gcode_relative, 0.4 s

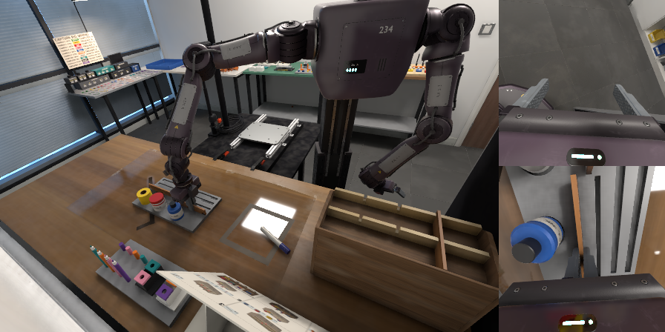R 308 -618 933, 0 0 -100, -91 41 0, 5. L 18 270 724, -20 66 -72, 71 60 36, 110. Base. Camera 906 -270 1576, -79 -13 -60, -9 99 -10

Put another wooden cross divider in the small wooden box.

T1 G91 G1 X2.3 Y3.1 Z55.6 A0.1 B0.0 C1.3 S0.1
